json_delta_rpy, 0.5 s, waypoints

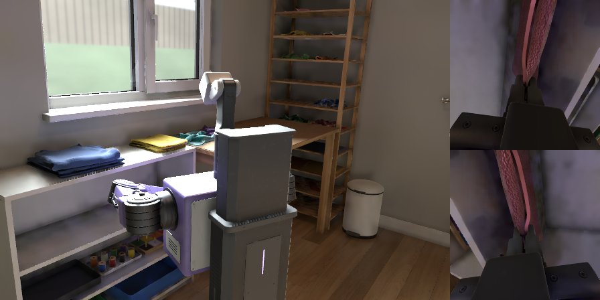R 751 -105 539, 83 32 -45, 42 16 89, 8. L 699 28 540, 83 32 -45, -42 -16 -89, 8. Base. Camera -853 544 1243, 83 -50 -25, -51 -86 3

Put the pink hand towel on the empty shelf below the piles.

{"right": {"position": {"x": -5.4, "y": -0.9, "z": -8.6}, "rotation": {"roll": -0.7, "pitch": 1.2, "yaw": 0.3}, "grip": 0.05}, "left": {"position": {"x": -5.0, "y": -1.1, "z": -8.5}, "rotation": {"roll": -0.5, "pitch": 0.9, "yaw": -0.1}, "grip": 0.07}}
